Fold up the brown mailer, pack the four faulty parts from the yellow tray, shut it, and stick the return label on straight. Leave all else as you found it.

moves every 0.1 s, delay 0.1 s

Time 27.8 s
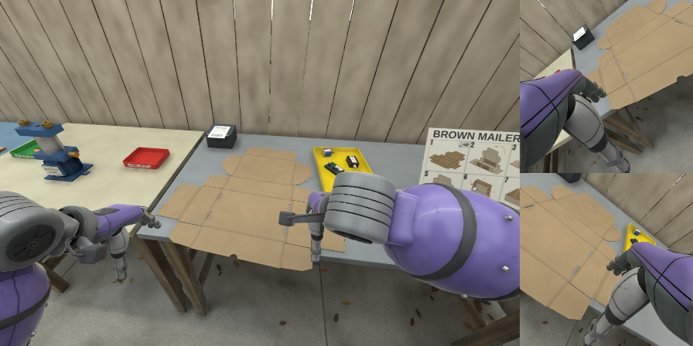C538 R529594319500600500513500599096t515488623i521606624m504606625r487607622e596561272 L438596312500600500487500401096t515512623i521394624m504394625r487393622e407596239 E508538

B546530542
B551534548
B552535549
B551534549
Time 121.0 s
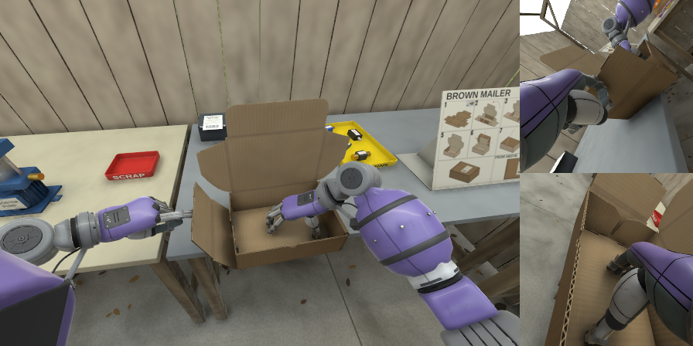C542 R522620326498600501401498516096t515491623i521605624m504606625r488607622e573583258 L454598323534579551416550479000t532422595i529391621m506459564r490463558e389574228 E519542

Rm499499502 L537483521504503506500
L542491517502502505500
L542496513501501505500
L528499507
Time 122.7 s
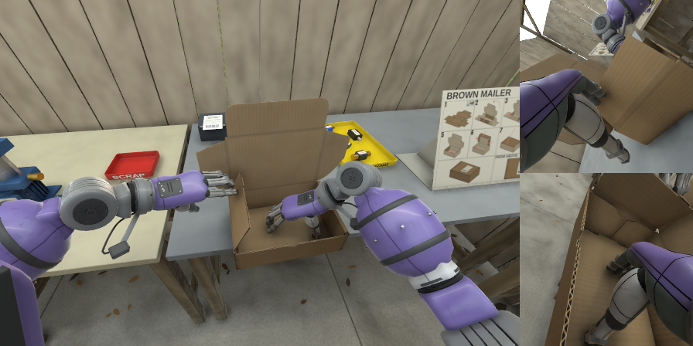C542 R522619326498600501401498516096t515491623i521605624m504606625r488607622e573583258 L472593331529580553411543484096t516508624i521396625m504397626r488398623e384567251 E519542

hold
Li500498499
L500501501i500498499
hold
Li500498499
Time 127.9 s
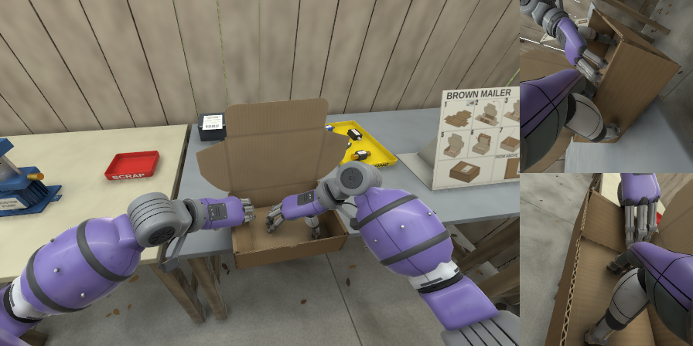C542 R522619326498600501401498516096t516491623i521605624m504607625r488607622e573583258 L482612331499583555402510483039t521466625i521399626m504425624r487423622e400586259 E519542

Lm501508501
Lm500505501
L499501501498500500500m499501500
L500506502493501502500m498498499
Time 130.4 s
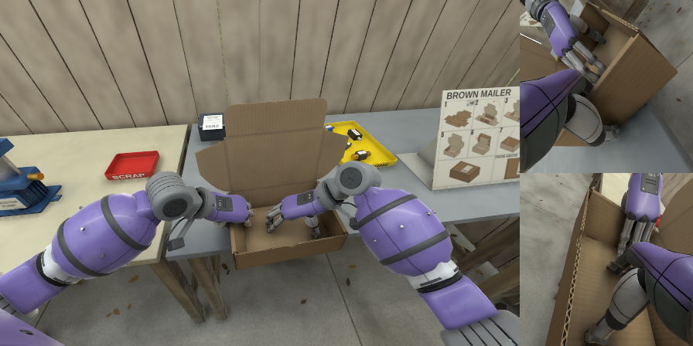C542 R522619326498600501401498516096t515492623i521605624m504607625r488607622e573583258 L483618331494594534401500483033t518468624i522412629m504428627r487432622e404584269 E519542

Lt495491501
Lt499500500i499489497m500505498r500501500
Lt500504499i499492497r500501500
Rm500496501 Lm500505498
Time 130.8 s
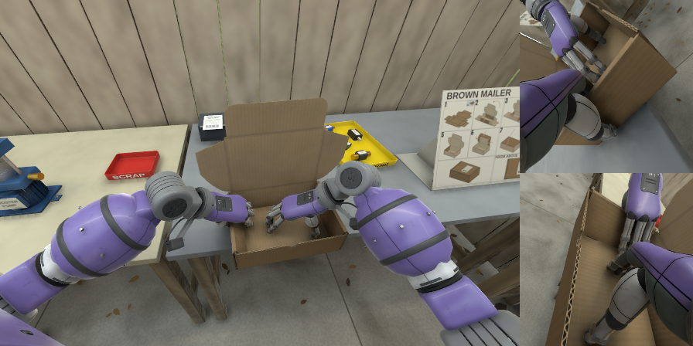C542 R522619326498600501401498516096t515491623i521605624m504607625r488607622e573583258 L483618331494594534401500483037t515468625i521405627m504427627r487430622e404584269 E519542

Lm500504498
Rt501500500m500495501
Lt500502500m500503499
Lt501496499i500495499r500488500
Lt502482494i500503501m501508498
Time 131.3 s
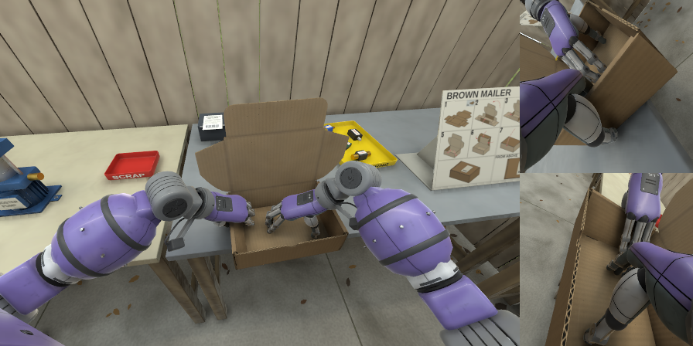C542 R522619326498600501401498516096t515491623i521605624m504607625r488607622e573583258 L483618331494594534401500483040t515471624i520405627m504427626r487430622e404584269 E519542

Rt502501500m499495502 Lt504470488i500513502m501512496
Lt504471486i500516502m501514495
Lt503474488i500511501m500515495r501500499
Lm500516495r501503499
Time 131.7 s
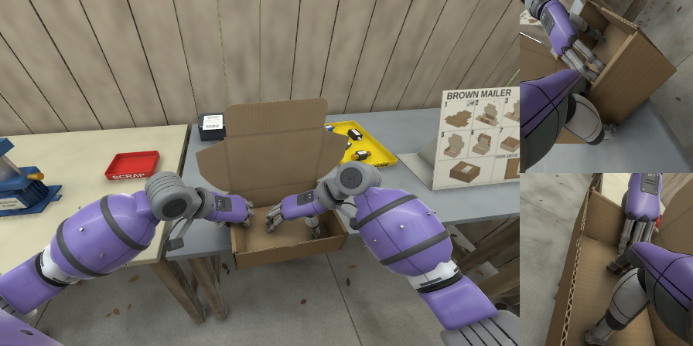C542 R522619326498600501401498516096t516491622i521605624m504607625r488607622e573583258 L483618331494594534401500483025t516463622i520420629m504425626r487418622e404584269 E519542

Li500499500m500517495
Lt503475488r500501500
Rm500494501 Lr500498501
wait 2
Lm500518494r500502499
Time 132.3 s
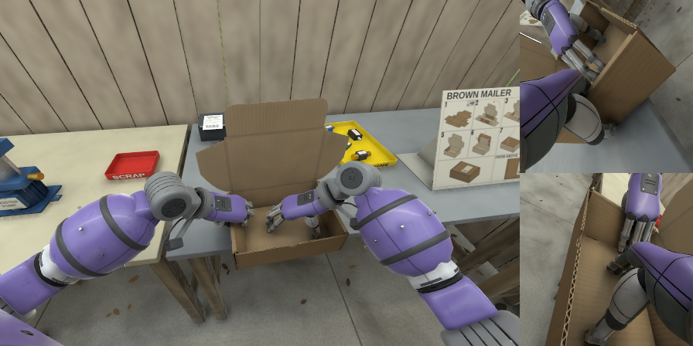C542 R522619326498600501401498516096t516491622i521605624m504607625r488607622e573583258 L483618331494594534401500483025t516463622i520421629m504426626r488419622e404584269 E519542

hold
hold
Lr500498500
hold
L501500501501500497500
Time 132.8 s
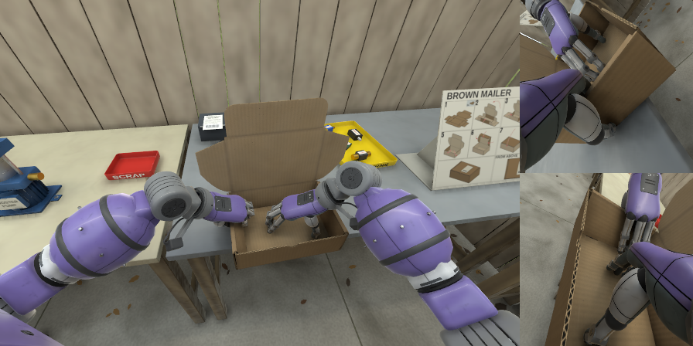C542 R522619326498600501401498516096t516491622i521605624m504607625r488607622e573583258 L483618331494594534401500483025t516463622i520421629m503426626r488419621e404584269 E519542

Rt501501500 L501499501501500495500t502475489m501517495r500502500e498502491
L500499501501499493500
L501498501501499493500
L500498501502499492500t503477489i501500500m501519494
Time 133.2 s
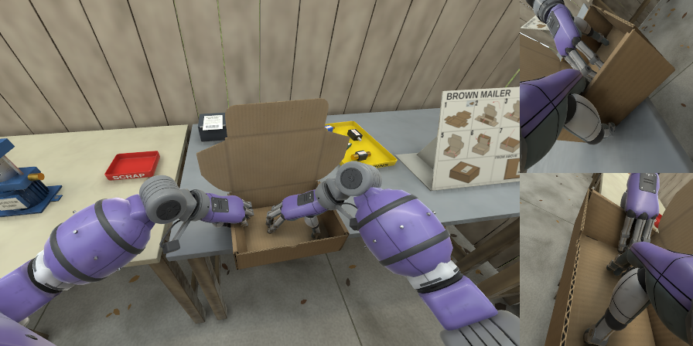C542 R522620326498600501401498516096t516491622i521605624m504606625r488607622e573583258 L482618331502594534402508483023t515461622i520421629m504425626r488421621e402585265 E519542

L501498501502499492500t503478490i500501500r500499500
R501506499m500495502 L501497501502500492500
L501497501502500492500t504467487i500510495m500531491r500505500
Rm500496502 L500497501502499492500t504466487i500512494r500505500
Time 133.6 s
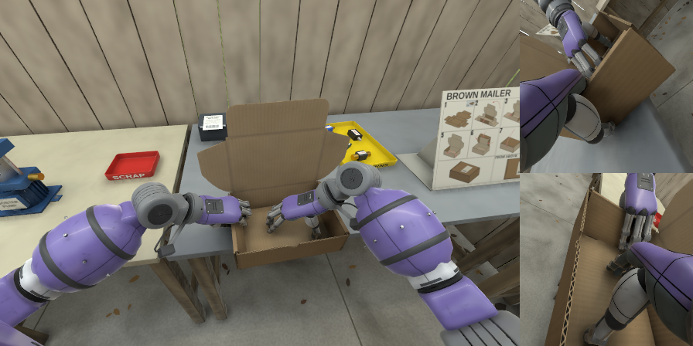C542 R522620326497600501401497516096t516491622i521605624m504605625r488607622e573583258 L482618331511593536403518484018t515460622i520425629m504427627r488421621e400584262 E519542

L500497501502499492500t504465485m501531490r500505500
Rm500498502 Lt505466483i500502498r500504500
Rm501500501 L502497501501500497500t506467482i500498500m501520491r500504500
Lr500504499
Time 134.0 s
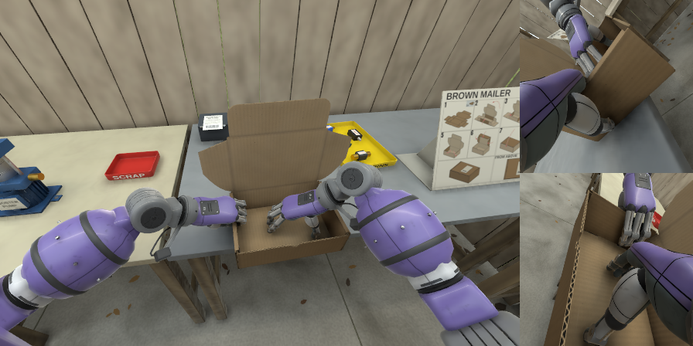C542 R522620326497600502401497517096t517492622i521605624m503603626r488607622e573584258 L482618331516591538404524483006t515456624i520432624m506437628r488428621e399583260 E519542

Rm501501501 Lr500504499
hold
Rm501502501
Rt499500500m501503500 Li500502500m501521490r500502500
hold
Rm502504500
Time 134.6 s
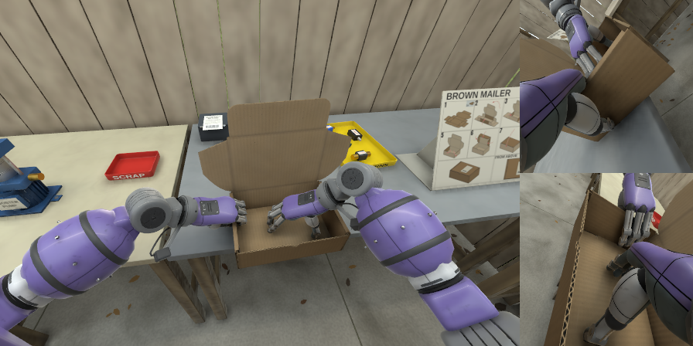C542 R522620326497600502401497517096t517492622i521605624m503604626r488607622e573584258 L482618331516591537404524483007t514456624i520430624m502437628r488432620e399583260 E519542

Lt507466481i500501500m504521489r500502500
Rm502504500 L503498502501500499500t504480491m503512495r500501500
Rm502505500 L503498502500500503500t500498500i500499500m499501500r500500499
L504499500499500506500t498501500m496499500r500499500
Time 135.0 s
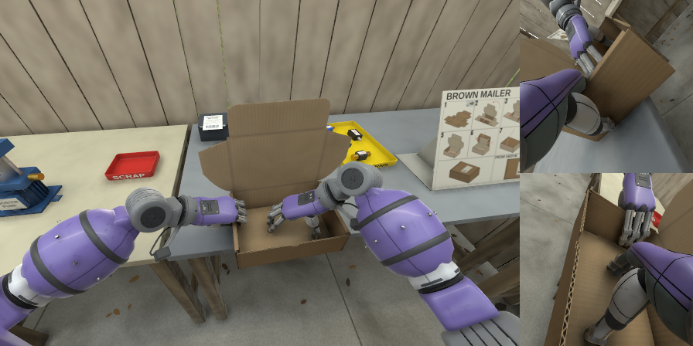C542 R522620326497600501402497517096t516492622i521605624m504604626r488607622e573584258 L482618331515592537404523483007t515456624i520431624m505437628r488433621e399583261 E519542

Rm501505500 L504500501499500507500t499501500i500498500m498499500r500498500
L503501501499500508500t500501499i500497500m499498499r500497500
L503501502499500508500t500501499i500497500m499497499r500496500
L503501501499500509500t501512500i500491501m500493499r500492501
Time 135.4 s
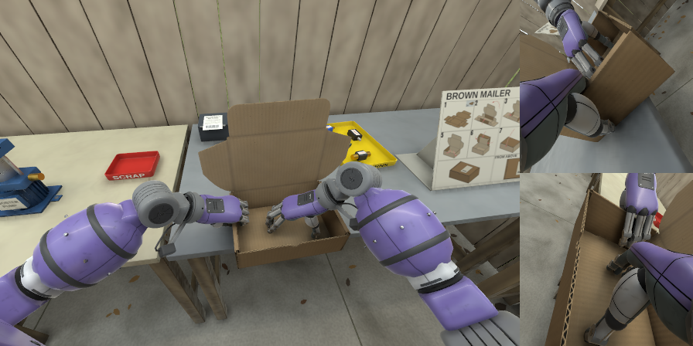C542 R522620326498600501401498517096t516492622i521605624m505609625r488607622e573583258 L483618331505593535402511483014t514460625i520428624m502435628r487430620e402584265 E519542

Rm501500500 L502501501499500509500t501521499i500488501m500491499r500491501
Rm500499500 L501500501499500507500t501520499m501494498r500491501
Rm500498500 L501500501499500504500t501510500i501496500m501498499r500496500
Rm500497501 Lt500502500i501501500r500499500
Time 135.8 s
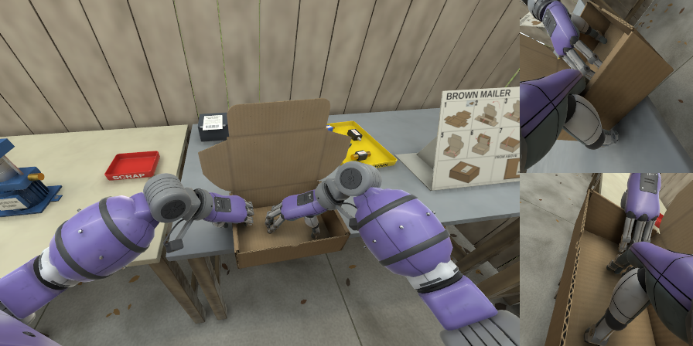C542 R522620326498600501401498517096t516492622i521605624m505610625r488607622e573583258 L483618331495594534402501483043t515479624i520416625m502427626r487420621e404585269 E519542

Lt500498501i500503500m502501500r500502500
Rm500496501 Li500504500r500504500
Lt500499500i500505500r500505500
Rm499495502 Li500505500r500505500
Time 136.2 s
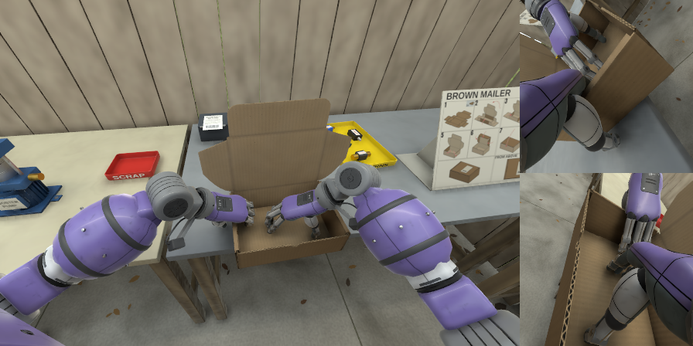C542 R522620326498600501401498517096t516491622i521605624m505609624r488607622e573583258 L483618331494594534401500483040t515479625i521420625m504427626r487422621e405585269 E519542

Lt500497500i500503500m500505500r500503500
Rm499495502 Lt500496500i500505500m500506500r500505500
Rm500494502 Li500505500m500506500
Lt500496500i500505500m500506500r500504500
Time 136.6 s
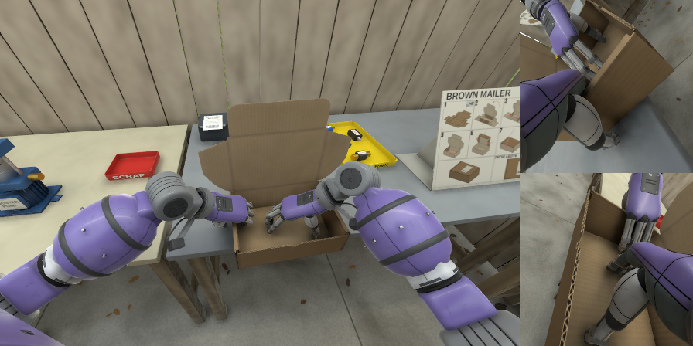C542 R522620326498600501401498516096t516491622i521605624m504609625r488607622e573583258 L483618331494594534401500483032t515476624i521425625m504432626r487428621e405585269 E519542

Rm500493502 Lt500496500i500505500m500506500r500504500
Lt500496500i500505500m500506500r500504500
Lt500496500i500505500m500506500r500504500
Rm499492501 Lt500496500i500505500m500501499r500504500
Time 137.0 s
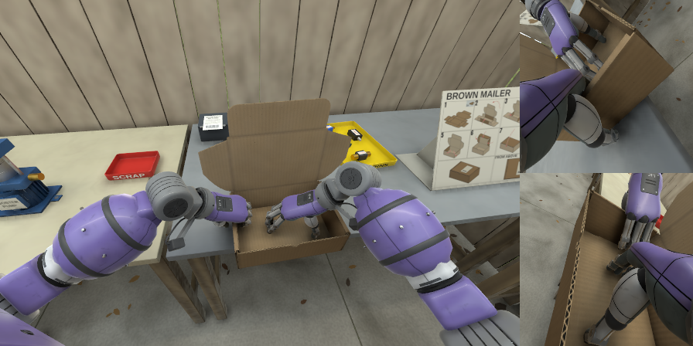C542 R522620326498600501401498516096t516491622i521605624m504609625r488607622e573583258 L483618331494594534401500483022t515471625i521432625m504438626r487433621e405585269 E519542

Lt500496500i500505500r500504500
Rm499491501 Lt500495500i500505500r500504500
Lt500495500i500505500r500504500
Lt500495500i500505500r500504500
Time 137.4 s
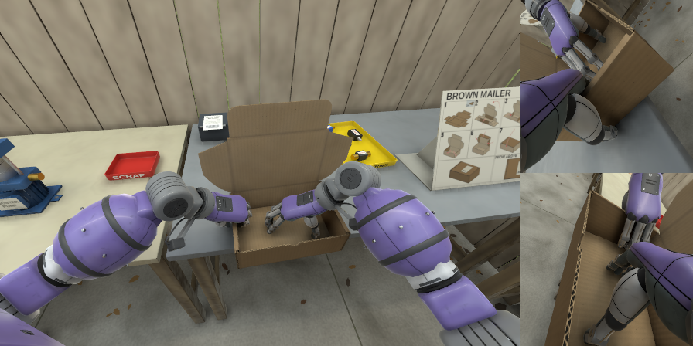C542 R522620326498600501401498516096t515491622i521605624m504608625r488607622e573583258 L483618331494594534401500483013t515466625i521438626m504438625r487438621e405585269 E519542

Rm500491502 Lt500495500i500501500r500505500
Rm500491502 Lt500495500r500499500
Lt500495500
Lt501492497i500507498m500502499r501502499
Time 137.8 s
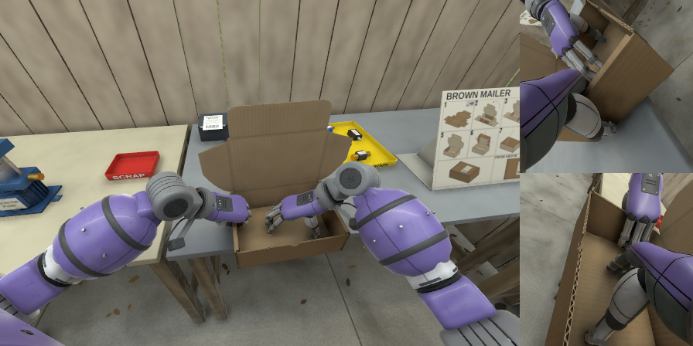C542 R522620326498600501401498516096t516491622i521605624m504605625r488607622e573583258 L483618331494594534401500483008t515462625i521439626m504439625r487439622e405585269 E519542

Rt501501501 Lt502479491i499515495m500506498
Rm500495502 Lt504468483i499522491m500510496r501505498
Rm500496502 Lt504467482i499522491m500510496r500505498
Rm500497502 Lt504467482m501510496
Li494522491r500504499
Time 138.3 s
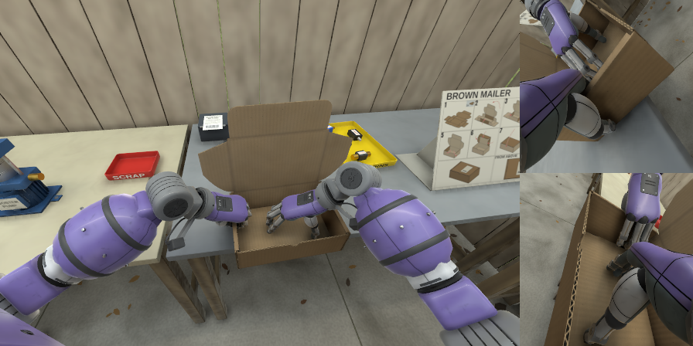C542 R522620326497600501401497516096t516491623i521605624m505603626r488607622e573583258 L483618332494594534402500483003t517460624i528442625m504441625r488440621e405585269 E519542

Rm499498501 Lt501466481
Li490521490
Rm498499501
hold
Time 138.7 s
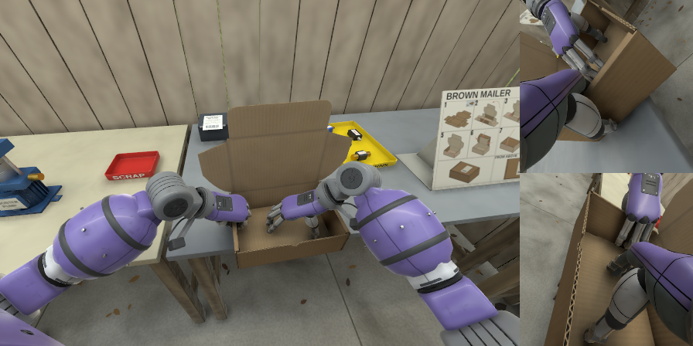C542 R522620326497600501401497516096t516492623i521605624m504604626r488607622e573584258 L483618331494594534402500483003t515459624i519441625m505441625r487441621e405585269 E519542

Rm498500501
Lt506466482i503521491r501504499
Rm499501501
Rm499501500
Rm499502500
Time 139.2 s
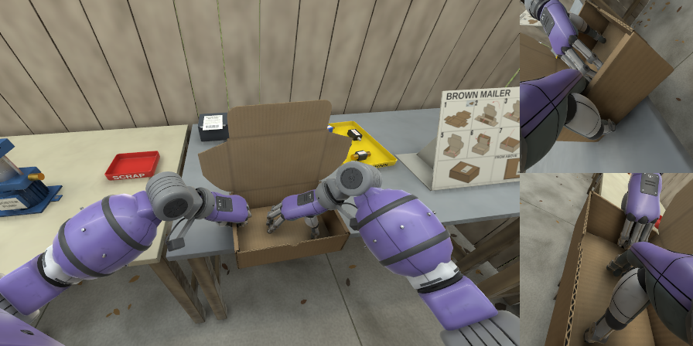C542 R522620326497600501401497516096t516492623i521605624m504604626r488607622e573583258 L483618332494594534401500483003t516460624i523442626m505441625r488441621e405585269 E519542

hold
Rm499502500
Rm499503500
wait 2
Rm498504501
hold
Rm498504500
Rm498504500
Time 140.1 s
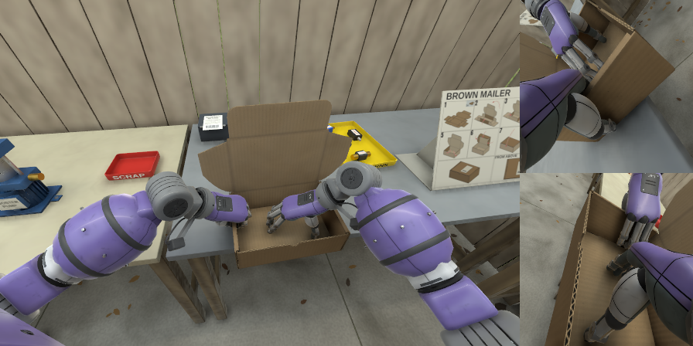C542 R522620326498600501401497516096t516492623i521605624m504605626r488607622e573583258 L483618332494594534401500483003t516460624i523442626m505441625r488441622e405585269 E519542

Rt501499500
Rm499503500
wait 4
Rt502499499
Rm500503500
hold
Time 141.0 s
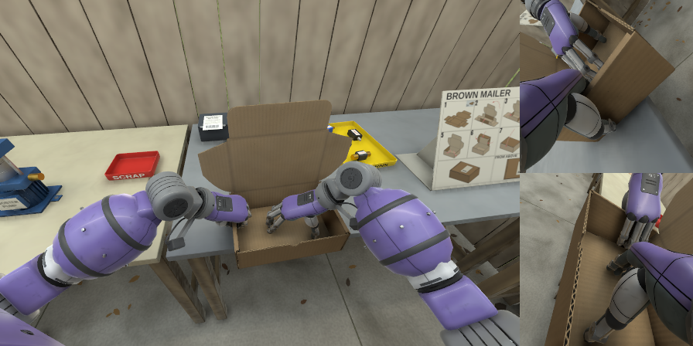C542 R522620326498600501401498516096t516492623i521605624m504607625r488607622e573583258 L483618331494594534401500483003t516460624i523442626m505441625r488441622e405585269 E519542

hold
hold
Rm499502500 Li497522490r500505498
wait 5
Rm500501500
hold
hold
hold
Rm500501501
hold
hold
hold
hold
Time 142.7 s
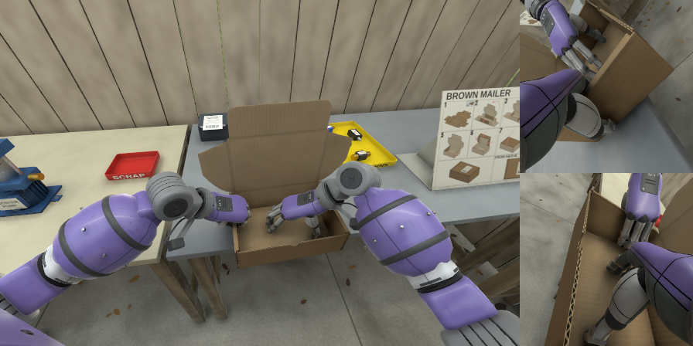C542 R522620326498600501401497516096t516491622i521605624m504607625r488607622e573583258 L483618331494594534401500483003t516460624i520442626m505441625r488441621e405585269 E519542

hold
hold
hold
hold
hold
Rm499500501
hold
hold
Rt501500500
hold
hold
hold
Rm500500501
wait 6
Lt504467482i500521490
hold
hold
hold
Rt500500501
hold
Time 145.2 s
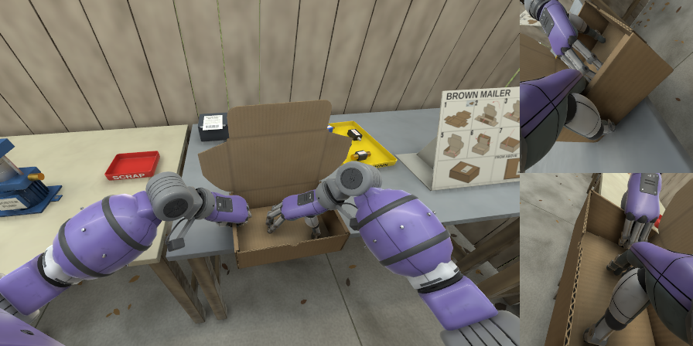C542 R522620326498600501401497516096t516491622i521605624m504607625r488607622e573583258 L483618331494594534401500483003t515460624i517442625m505441625r488441621e405585269 E519542

hold
hold
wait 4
Rt500500499
Li503522490m500509496
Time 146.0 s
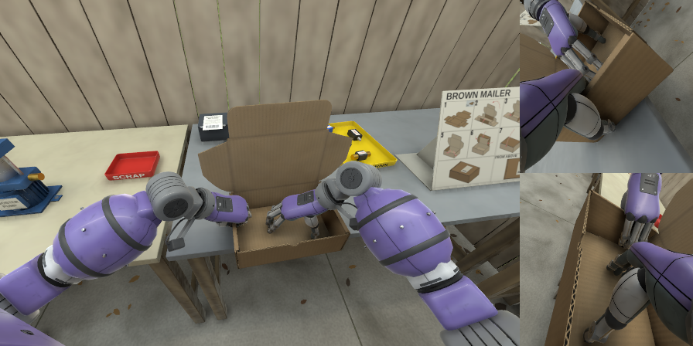C542 R522620326498600501401498516096t516492623i521605624m504606625r488607622e573583258 L483618331494594534401500483003t515460624i517442625m505441625r488441621e405585269 E519542

L500500501501499500500t504470485i503520492m500508497
L500500500506499501500t503475489i502517494m500506498r500503499
L501500499510500501500t501479491i501513495m500505498
L501500499513500502500t501482493i501511496m500504498r500503499
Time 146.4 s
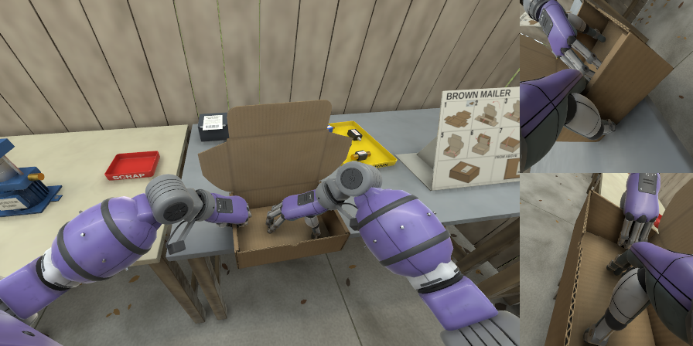C542 R522620326498600501401497516096t516491622i521605624m504607625r488607622e573584258 L483618331493591540401500483004t515460624i520442626m504441625r487441622e404585267 E519542

L501500500513500502500t500484493i500510496
L502500500513500502500t499485494i500508497m500503498r500502499
Rm500499500 L502500500513500502500t499486495
L502501500511500502500t499487495i500507498m500502499
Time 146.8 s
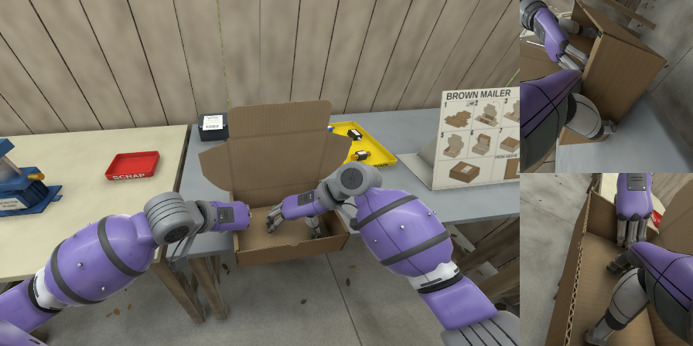C542 R522620326498600501401497517096t516491622i521605624m504607625r488607622e573584258 L483618332490582556401500483005t516462625i522442625m504441624r487441621e404588261 E519542

L501503500508500501500i499506498
Rm501499501 L501507500t498487495i499505498m500501500
L500511500
L500514500t497486496i499504499
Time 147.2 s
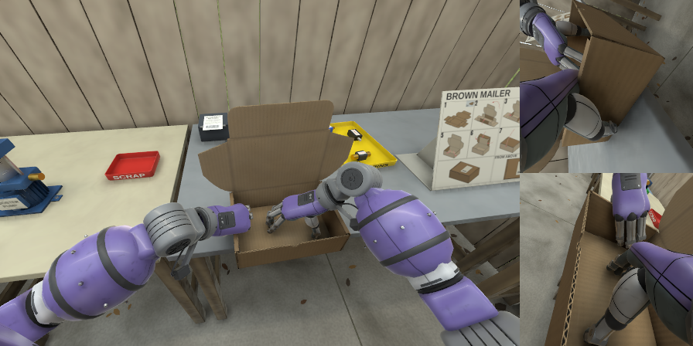C542 R522620326497600502401497517096t516491622i521605624m504607625r488607622e573584258 L484618332490579561402501482006t517463625i522443625m504442624r487442621e404589260 E519542

R501501499499501498500 L500515500t500486495i499506498
R502483500499504498500 L500515500
R505463501499508499500t499498501 Lr501500500
R511454501500513500500t499497501
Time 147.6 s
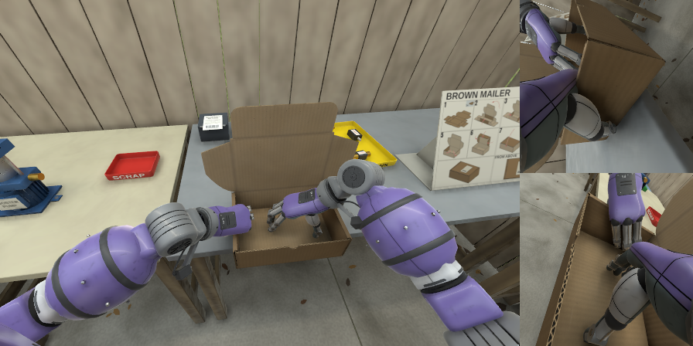C542 R523612326499600501403499522096t516491622i521605624m504606626r488607622e575582258 L484618332490580560402501483005t515462624i521443625m504441625r487441621e404589260 E519542

R518459498500517500500t499497501m500501500 L497513500503500502500
R525466494501519500500 Lt501487496r500501500
R530471491501520500500
R536477487501520500500
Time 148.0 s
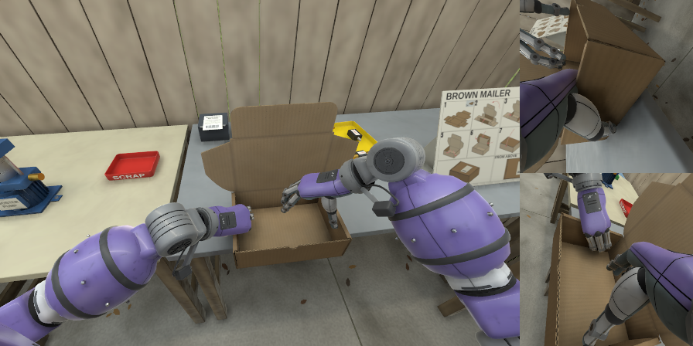C542 R532597324499600503412498547096t515488623i521605624m504607626r488607622e584580254 L484618332490580560402501482005t515462624i521443625m504441625r488440622e405589260 E519542

R540480485501520500500
R543484484502519501500
R546487483502519501500
R547490482502519501500
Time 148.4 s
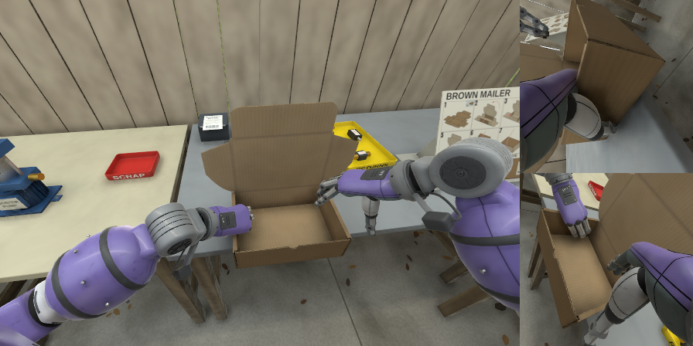C542 R550590317499600506429495570096t515488623i521605624m504607626r488607622e595580241 L484618332490580560402501482005t515462625i521443625m504441625r488440622e404589260 E519542

R549491481502519501500
R551492480502520501500
R550492481502519501500e513501463
R551492481502520500500e501511468
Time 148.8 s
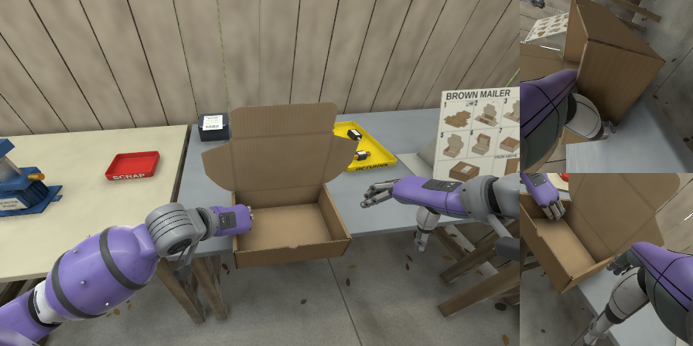C542 R571586308499600510451491587096t515488623i521605624m504607626r488607622e603579225 L484618332490580560402501482005t515462625i521443625m504441625r488440622e404589260 E519542

R549493481502519501500e491517476
R550493481502520501500e488517480
R549493481501519501500e489514486
R549492481501520500500e490512492
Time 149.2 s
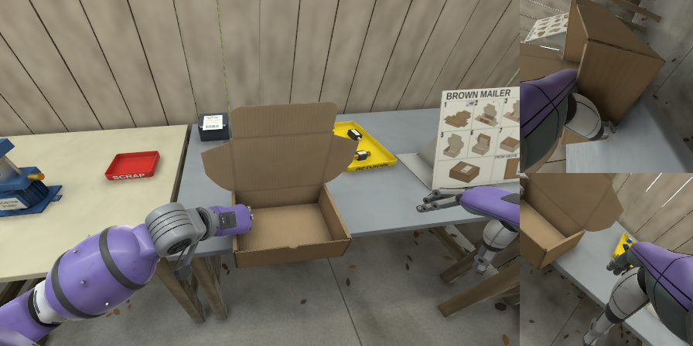C542 R592582300501599513477487597096t515488623i521605624m504607626r488607622e599586216 L484618332490580560402501482005t515462625i521443625m504441625r488440622e404589260 E519542

R547492483501519500500e491510497
R546491483501519501500e492507501
R545490483501519501500e493505505
R544490484500520500500e495503508
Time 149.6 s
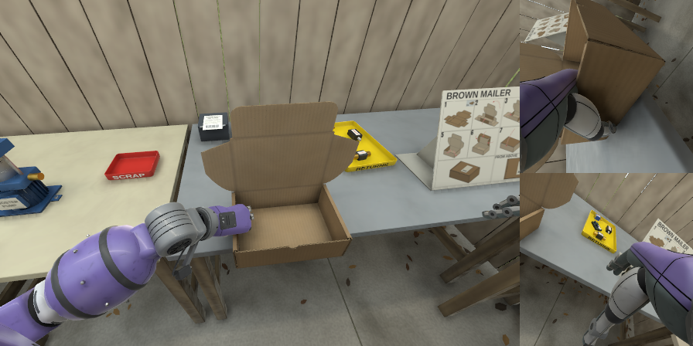C542 R611578292503599515505485599096t515488623i521605624m504607626r488607622e596589215 L484618332490580560402501482005t515462625i521443625m504441625r488440622e404589260 E519542

R543489485500520500500e497501511
R543489485501520501500e499499513
R543489484501520501500e500498514
R541489485501519501500e502496514
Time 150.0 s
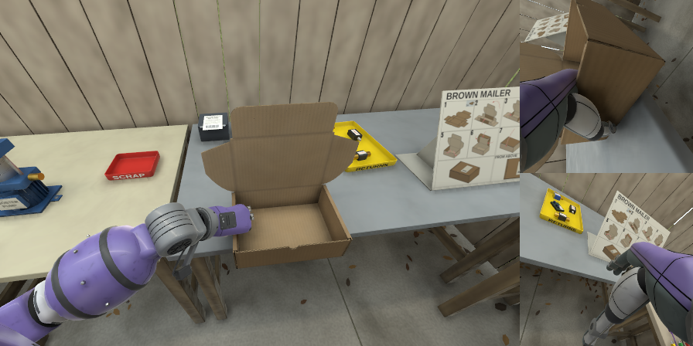C542 R630573285506599515533483593096t515488623i521605624m504607626r488607622e595589219 L484618332490580560402501482005t515462625i521443625m504441625r488440622e404589260 E519542

R536490488501518500500e502495513
R521494493500511500500e501497509
R507499499
hold
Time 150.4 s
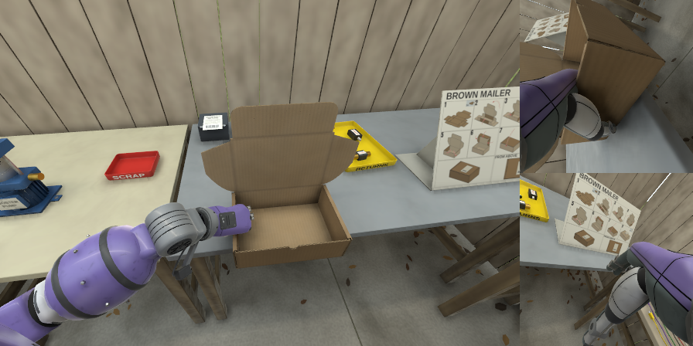C542 R640570281508599515548483586096t515488623i521605624m504607626r488607622e596587223 L484618332490580560402501482005t515462625i521443625m504441625r488440622e404589260 E519542

hold
R499500502
hold
R499500503
R499500503
hold
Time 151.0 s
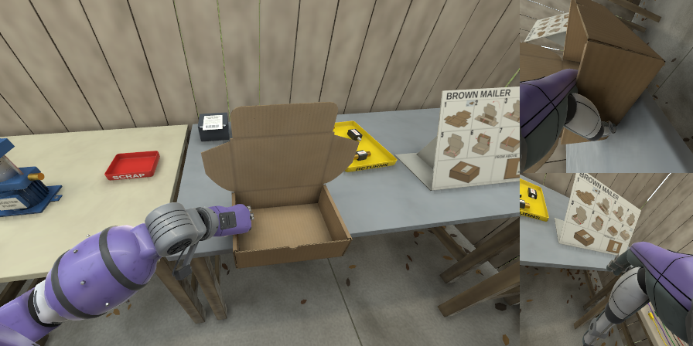C542 R639571281508599515548483586096t515488623i521605624m504607626r488607622e596587223 L484618332490580560402501482005t515462625i521443625m504441625r488440622e404589260 E519542

hold
L497514501
L497515501
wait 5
L497506500t502481493i499509497m500504499r500502499
L497497502t503474489i499513495m500506498r500503499
L494496509m500506497
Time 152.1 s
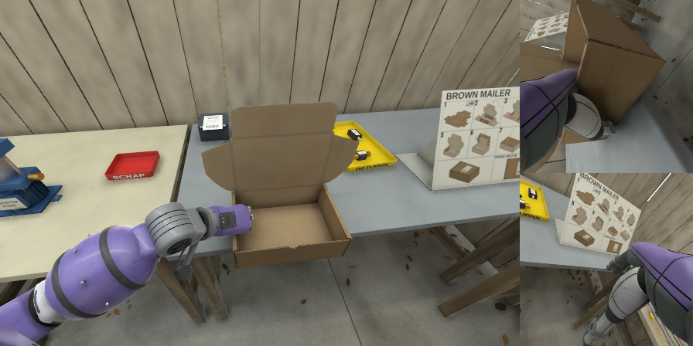C542 R639571282508599515548483586096t515488623i521605624m504607626r488607622e596587223 L484618331490580559402500482005t515461624i521442625m504441625r487440621e404589260 E519542

L490497518t503474489i499515494
L485499528
L482500536
L480500540501499500500
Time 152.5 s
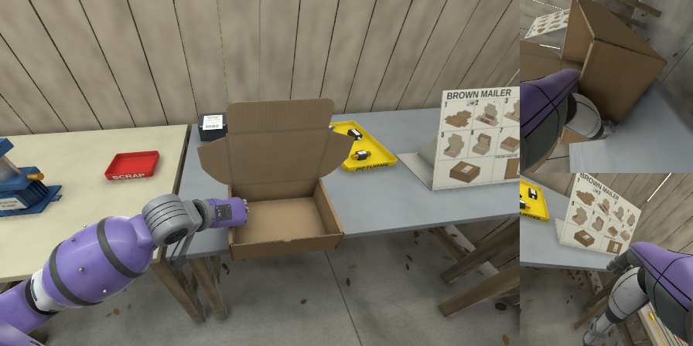C542 R639570282508599515548483586096t515488623i521605624m504607626r488607622e596587223 L479617340489578562402500483004t515461624i521443625m504441625r487440621e402584265 E519542

L479500540
L479500540501499500500
L479501540
L480501540e505493517
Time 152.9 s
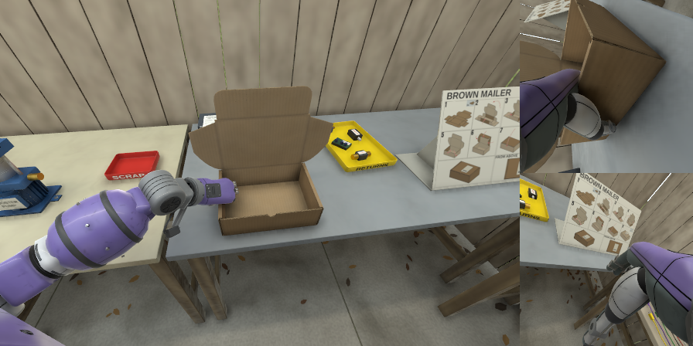C542 R639570281508599515548483586096t515488623i521605624m504607626r488607622e596587223 L471617356488578562402500481004t515461624i521443625m504441625r487440621e401579273 E519542

L479500541
L480500540501499500500
L480500538
L484502531
